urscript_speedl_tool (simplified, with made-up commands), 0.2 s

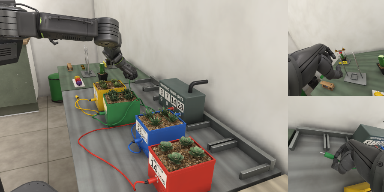R -70 393 1188, -2 93 37, 98 8 -15, 0, tips 14 32 90, 16 44 92, 5 37 53, -9 36 47, -18 35 43. L -536 229 1447, 58 78 24, -40 53 -75, 14, tips 14 -20 91, 14 -58 91, 5 -37 63, -8 -34 56, -18 -32 50. Base. Camera 1300, 0 38 92, 100 -1 0

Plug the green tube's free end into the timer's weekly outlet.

right: speedl(in_tool([-0.099, 0.117, -0.107, -0.08, 0.04, 0.69]), a=5)
right: rq_move(255)
right: set_thumb([0.000, 0.000, 0.000])
right: set_index([0.000, 0.000, 0.000])
right: set_middle([0.000, 0.000, 0.000])
right: set_ring([0.000, 0.000, 0.000])
right: set_little([0.000, 0.000, 0.000])
left: speedl(in_tool([0.000, 0.000, 0.000, 0.00, 0.00, 0.00]), a=5)
left: rq_move(209)
left: set_thumb([0.000, 0.000, 0.000])
left: set_index([0.000, 0.000, 0.000])
left: set_middle([0.000, 0.000, 0.000])
left: set_ring([0.000, 0.000, 0.000])
left: set_little([0.000, 0.000, 0.000])
set_base([0.000, 0.000, 0.00])
